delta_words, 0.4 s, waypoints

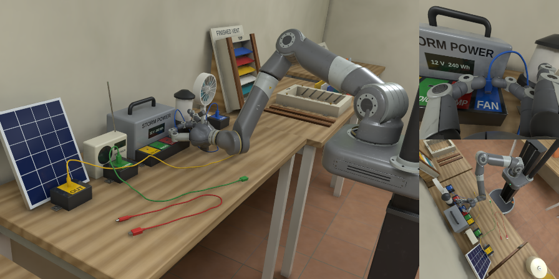R -88 567 1510, -84 7 54, 53 -14 84, 10, tips 0 -18 157, 30 108 170, 0 15 160, -30 94 176. Base. Camera 646, 3 37 93, 100 -9 0

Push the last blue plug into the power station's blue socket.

R down 4 away 1 tipaway 0 close 10t500524485i500501499m500462470r500500500 B500500500
